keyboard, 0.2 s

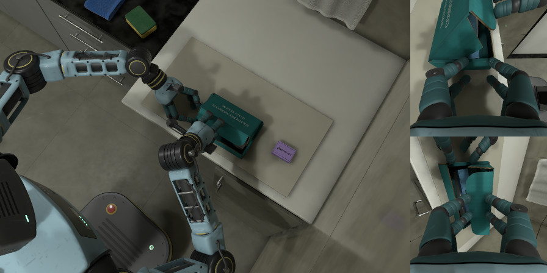R 23 1092 358, 40 72 56, 42 -69 59, 22, tips 19 -20 132, 19 18 130, -19 19 131, -19 -19 131. L -43 1164 426, 63 64 -44, -57 0 -82, 32, tips 19 23 131, 19 -25 131, -19 -24 132, -19 23 131. Base. Camera 2045, 0 96 29, 100 0 0

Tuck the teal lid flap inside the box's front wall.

R> d2 f9 w1 L> d1 x1
